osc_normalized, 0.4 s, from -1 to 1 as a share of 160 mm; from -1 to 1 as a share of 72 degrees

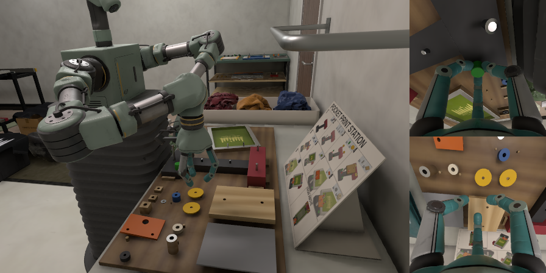R 452 -355 142, 0 0 -100, 41 91 0, 38, tips 0 -27 147, 24 13 146, -23 13 147. L 326 -23 64, 0 0 -100, -99 -14 0, 19, tips 0 17 146, 15 -9 146, -16 -8 146. Base. Camera 623 -947 521, -21 90 -39, 98 21 -6

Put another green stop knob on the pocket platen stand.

[0.000, 0.000, 0.000, 0.000, 0.000, 0.000, 0.46, 0.000, 0.000, 0.000, 0.000, 0.000, 0.000, 0.000, 0.000, 0.000, 0.000, 0.004, -0.001, -0.001, 0.001, -0.668, 0.94, 0.000, 0.000, 0.000, 0.000, 0.000, 0.000, 0.000, 0.000, 0.000, 0.000, 0.000, 0.000]
